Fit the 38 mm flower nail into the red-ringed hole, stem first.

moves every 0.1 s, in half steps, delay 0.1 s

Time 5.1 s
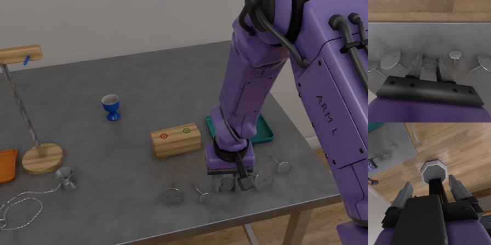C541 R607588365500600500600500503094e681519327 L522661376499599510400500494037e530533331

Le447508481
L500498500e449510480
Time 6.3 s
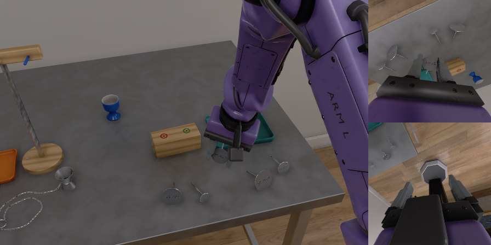C541 R607588365500600500600500503094e680519327 L517640380478596517409474532037e528522320

L440454552491568555500e549496515
L435458557487566557500e543506522
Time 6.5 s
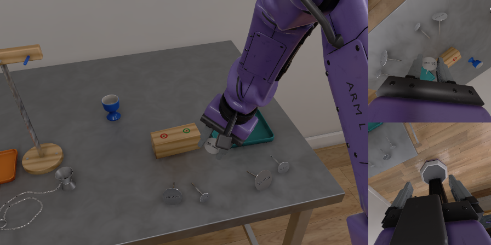C541 R607588365500600500600500503094e680519327 L512636385467592521423461550037e533520320

L433464561482564559500e538516529
L429470563478562561500
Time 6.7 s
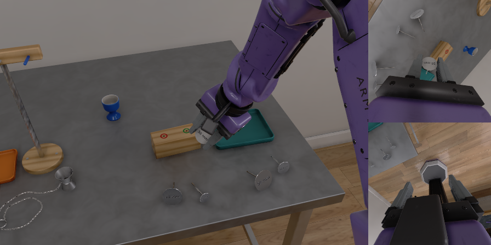C541 R607588365500600500600500503094e681519327 L506632389457587525442452566037e537520322

R500500500 L431476562475560563500
L433482561472556562500
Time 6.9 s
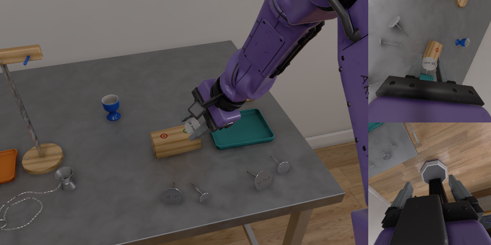C541 R607588365500600500600500503094e680519327 L502631393449582527459449575037e540522324

L437488556468552564500
L442492553464550564500
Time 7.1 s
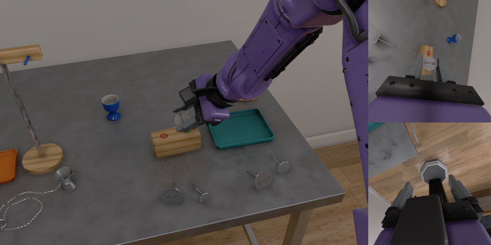C541 R607588365500600500600500503094e681519327 L495628400438572531488451587037e543525328

L449498545460546566500
L457504539460542564500e535566545
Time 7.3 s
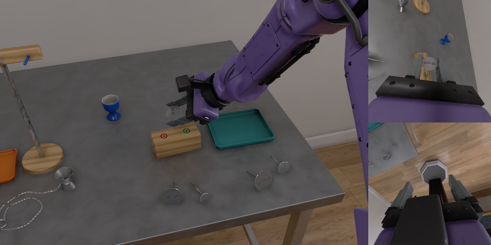C541 R607588365500600500600500503094e681519327 L489628404429562533509461592037e547530332

L469512530462536561500e533566541
L477520521466530555500
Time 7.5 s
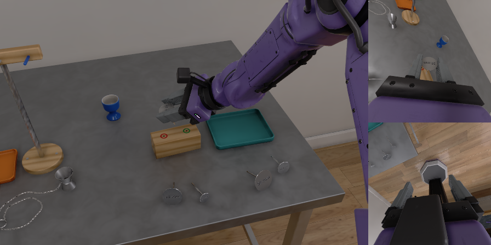C541 R607588365500600500600500503094e681519327 L486628408423552535527476593037e550535336

L486524512472520542500
L492526506481512528500
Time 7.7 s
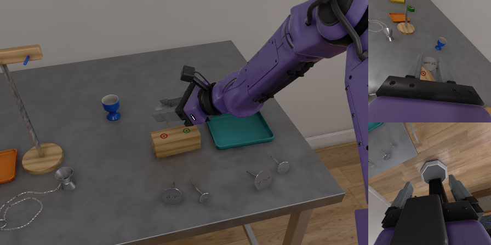C541 R607588365500600500600500503094e681519327 L484630410418543538537491592037e552541339

L496522502490506515500
L500516500
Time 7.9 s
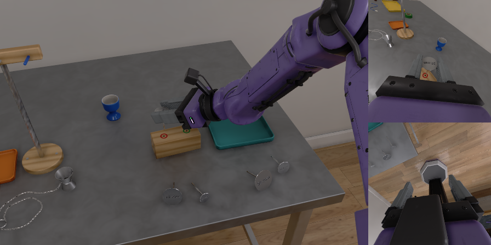C541 R607588365500600500600500503094e681519327 L483632410416539538541499591037e554545342

L500510500
hold
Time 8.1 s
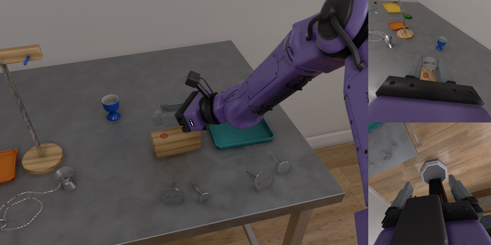C541 R607588365500600500600500503094e681519327 L483633410416538538542501591037e554547342

hold
hold
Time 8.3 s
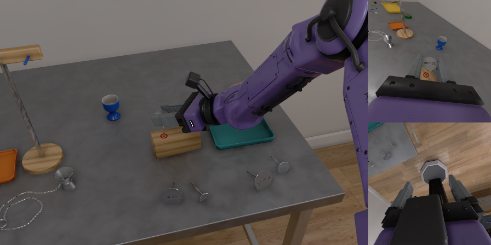C541 R607588365500600500600500503094e681519327 L483634410416538538542501591037e554548343

hold
L499502498
L497504499503500501500
L498508501
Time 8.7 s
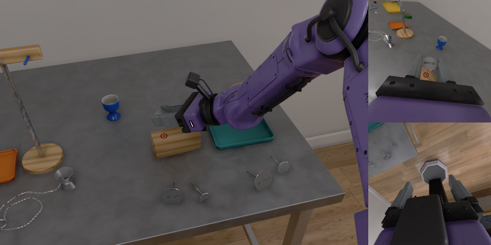C541 R607588365500600500600500503094e681519327 L483634410416538538541500591037e554548343

L500512500
L500514500
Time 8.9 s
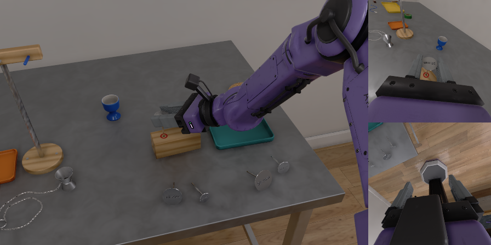C541 R607588365500600500600500503094e681519327 L483635410416538539541500591037e554548343

L500514500
L500512500
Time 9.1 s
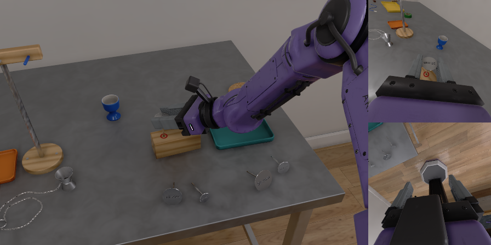C541 R607588365500600500600500503094e681519327 L483636410416538539541500591037e555549343

L500514500
L500514500
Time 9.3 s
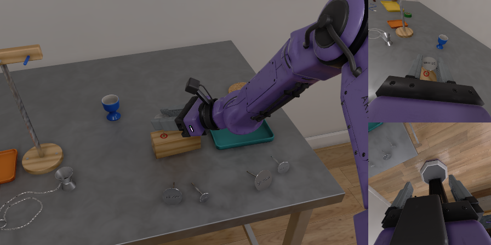C541 R607588365500600500600500503094e681519327 L483637410416538539541500591037e555550344

L500514500
L500514500
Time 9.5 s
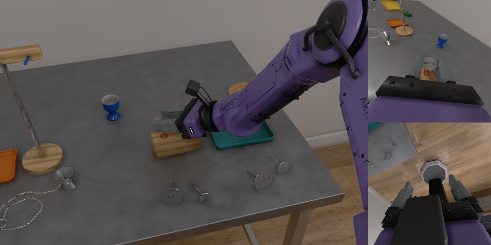C541 R607588365500600500600500503094e681519327 L483639410416538539541500591037e555551344

L500514500
L500514500
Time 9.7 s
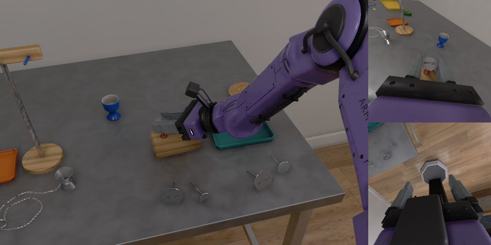C541 R607588365500600500600500503094e681519327 L483640410416538539541500591037e554552344

L499514498
L500512500
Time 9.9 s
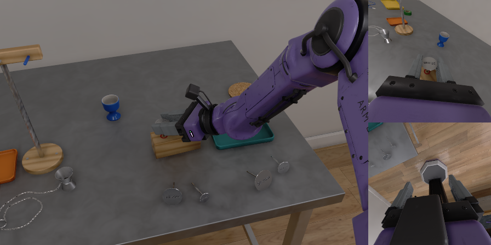C541 R607588365500600500600500503094e681519327 L483641410416538539541500591037e554554344

L500512500
L500514500
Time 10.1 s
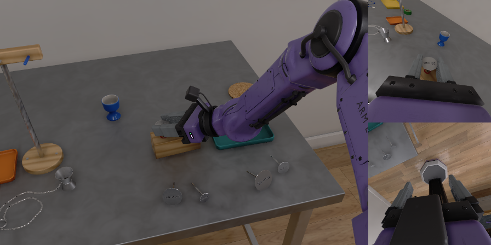C541 R607588365500600500600500503094e681519327 L483642410416538539541500591037e554554345

L500514500
L500514500
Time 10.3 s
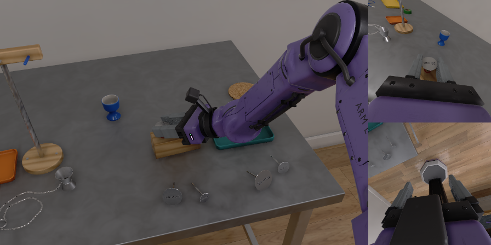C541 R607588365500600500600500503094e681519327 L483643410416538539541500591037e554555345

L500514500
L500514500
